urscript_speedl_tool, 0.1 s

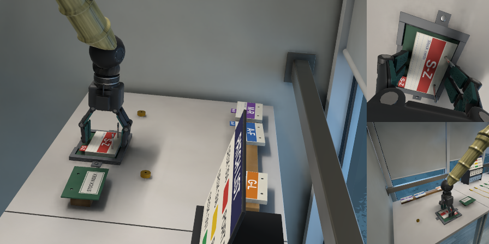R -158 668 1427, 0 100 -1, 100 0 -10, 88. Base. Camera 698, 2 39 92, 100 -6 0

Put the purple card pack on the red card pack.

speedl(in_tool([0.006, 0.013, -0.208, 0.00, 0.00, 0.00]), a=5)
rq_move(55)
set_base([0.000, 0.000, 0.00])
